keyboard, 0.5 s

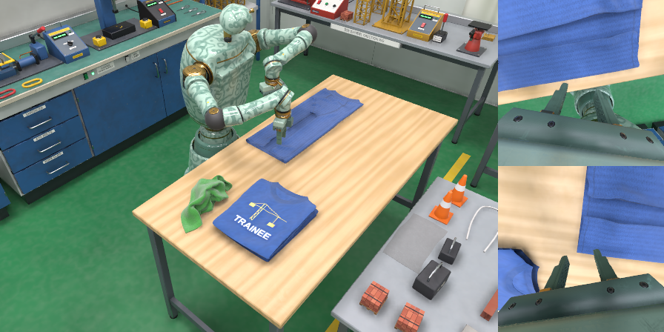R 132 1110 1497, 0 100 0, 38 0 93, 46. L 98 1095 1750, 0 100 0, -91 0 -41, 49. Base. Camera 2033, -1 65 76, 100 1 0

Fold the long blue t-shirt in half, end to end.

R> d17 f37 w14 q1 z4 L> a42 f36 s60 q5
